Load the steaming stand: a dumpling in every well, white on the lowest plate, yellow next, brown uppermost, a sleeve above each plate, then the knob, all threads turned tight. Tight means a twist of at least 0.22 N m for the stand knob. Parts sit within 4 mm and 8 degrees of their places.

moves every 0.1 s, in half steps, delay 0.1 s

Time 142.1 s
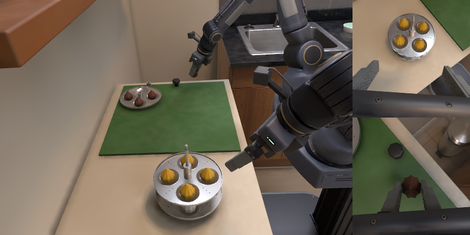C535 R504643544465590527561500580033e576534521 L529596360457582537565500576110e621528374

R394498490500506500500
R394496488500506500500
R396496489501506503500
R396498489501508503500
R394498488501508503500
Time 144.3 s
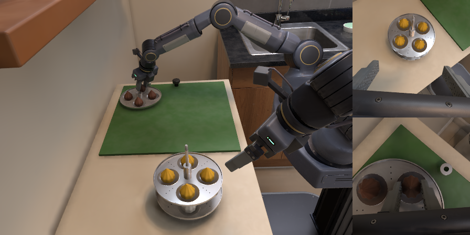C535 R449656538468590531570500571033e538570514 L529596360457582537565500576110e622528375

hold
hold
hold
hold
hold
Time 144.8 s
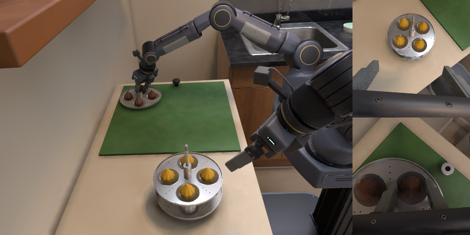C535 R449657538469590531570500571048e538571514 L529596360457582537565500576110e622528375

hold
R502478501
R501456496
R502438482503498505500
R501432465508496509487
R501450452516492516500e521456461
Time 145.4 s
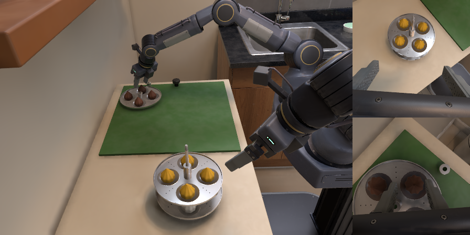C535 R449646534465588533569501572048e541563511 L529596360457582537565500576110e622528375

R498472449520488521500e519462447
R497488457517490518500
R499494472511494512500
R502498488506496506500
hold
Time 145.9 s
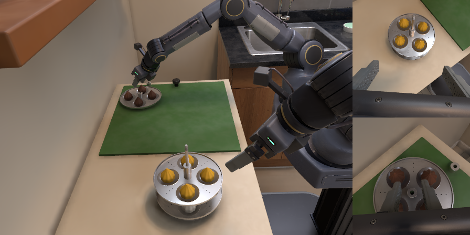C535 R448642525451578540563500577035e545557500 L529596360457582537565500576110e621528375

hold
hold
R500526500
R500552500
R501558503
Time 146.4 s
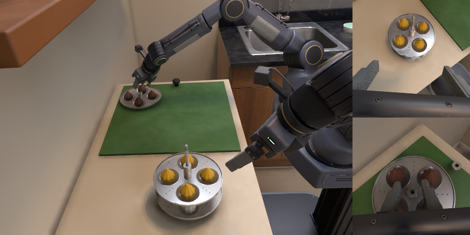C535 R448647524451578540563500577035e543560499 L529596360457582537565500576110e622528375

R503548503
R504534501
R502520501
R502508501
hold
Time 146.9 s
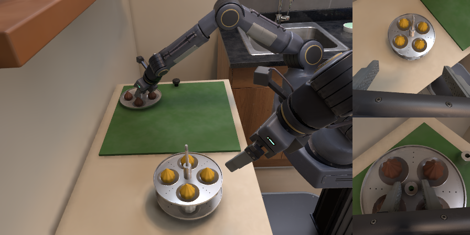C535 R448656525451578540563500577035e540564497 L529596360457582537565500576110e622528375

hold
R502498501500500500466
hold
hold
hold
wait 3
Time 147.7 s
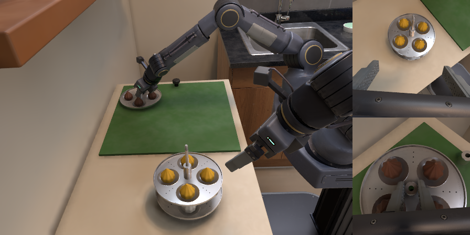C535 R448656525451578540563500577022e540564497 L529596360457582537565500576110e622528375

hold
R502486501
R503470499
R504442493
R508424484499498502500
R516422459499490502500
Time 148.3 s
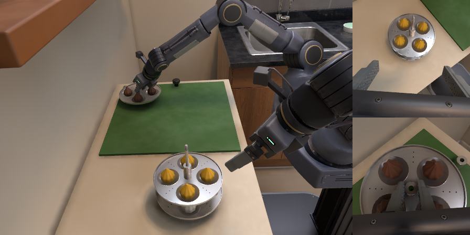C535 R448648524451578540563500577022e542561497 L529596360457582537565500576110e622528375

R524432434500478500500
R530446415500472500500
R531458405500470500500
R533462399500468500500
R534464402500468500500
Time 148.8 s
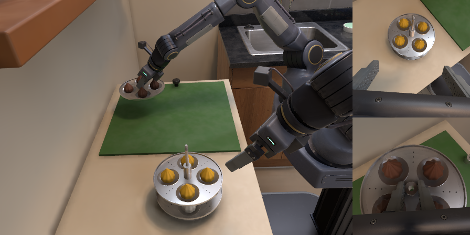C535 R456632501443578526542500591022e556545495 L529596360457582537565500576110e622528375

R536464398500466500500
R536464398500466500500
R535464400500468500500e527478507
R536462398500466500500e524482510
R536464402500466500500e522484505
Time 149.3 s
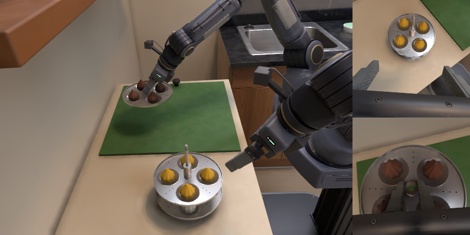C535 R464624475438578510515500599022e563539494 L529596360457582537565500576110e621527375

R535464400498468499500
R537464401498468499500
R537464399500466500500
R537462401500468500500
R537462401500468500500
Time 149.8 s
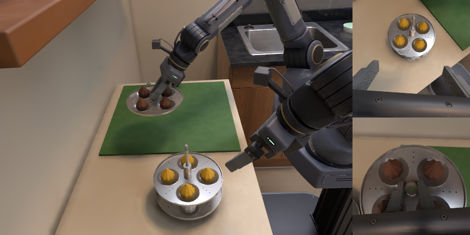C535 R475614445439578488481500598022e569536494 L529596360457582537565500576110e621527375

R537462401497466501500
R539464401497466501500
R539466401500468500500
R542470398500468500500
R541478395500466500500
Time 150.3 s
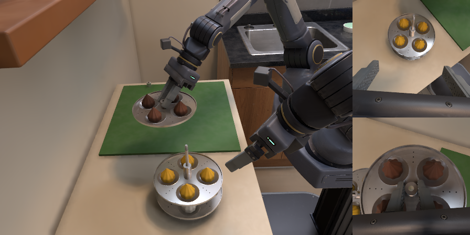C535 R484606420444578471454500589022e568536492 L529596360457582537565500576110e621527375

R539486399500468500500
R541494400497468501500
R540500404497470501500
R535502419500474500500
R528502433500478500500
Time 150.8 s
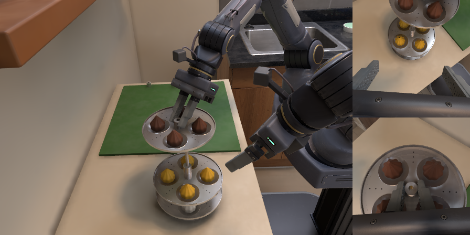C535 R495604391456578456429500570022e562542482 L529596360457582537565500576110e621527375

R521500456497484501500
R514500475497490501500
R507498492
hold
hold
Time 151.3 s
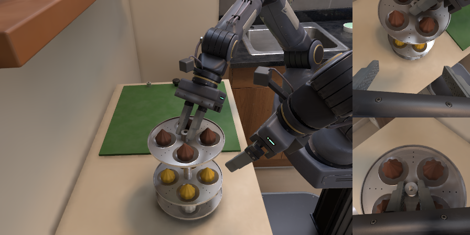C535 R498605384460578451423500564022e561544479 L529596360457582537565500576110e622527375

hold
R502500501
R502502501
R502508501
R503512503
R503512503
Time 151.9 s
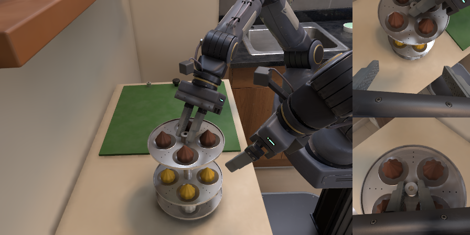C535 R498607384460578451423500564022e560545479 L529596360457582537565500576110e621527375

R503510503
hold
hold
hold
R500500500503500497500
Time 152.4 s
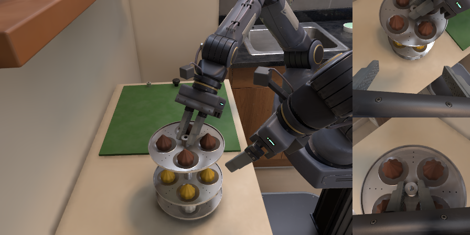C535 R498609384460578452423500564022e560545478 L529596360457582537565500576110e621527375

R500506500506500494500
R500510500506500494500
R502508501
R502506501
R502506501
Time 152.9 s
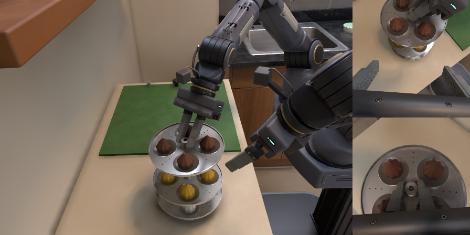C535 R498611384463581455423501564022e559547476 L529596360457582537565500576110e621527375

hold
R500500500
hold
hold
R502502501497500503500
R503508503494500506500
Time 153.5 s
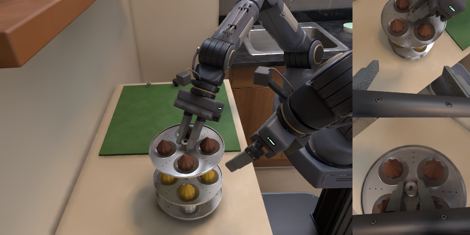C535 R498613384462581454423501564022e559547476 L529596360457582537565500576110e621527374

R503522503494500506500
R503538503496500505500
R503546503
R503540503
R503528503e489512496
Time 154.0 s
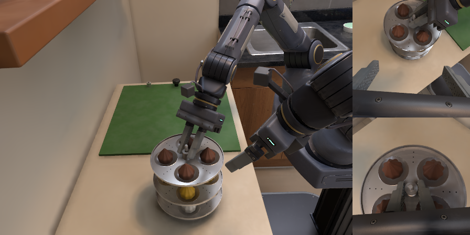C535 R498623384460578452423500564022e558548475 L529596360457582537565500576110e621527375

R501514503498500499512
R501506503
R501502503500500500500
hold
hold
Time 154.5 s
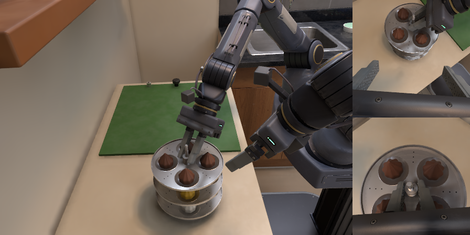C535 R498625384460578452423500564034e557549475 L529596360457582537565500576110e621527375

hold
hold
hold
R511482510
R518462523
R526442542
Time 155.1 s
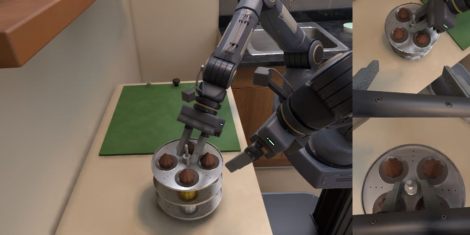C535 R500621386460578451423500564034e559546478 L529596360457582537565500576110e621527375

R526438563500502500503
R508456585500506500500
R488486599500510500500
R476510606500512500500
R471518606500512500500
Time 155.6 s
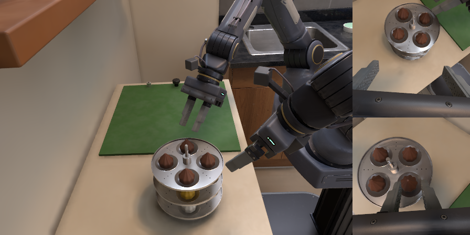C535 R499614408456577454428500569037e565538495 L529596360457582537565500576110e621527374

R471520602501512498500
R470520604501512498500
R470522604500512500500
R470520604500512500500
R470520604500512500500
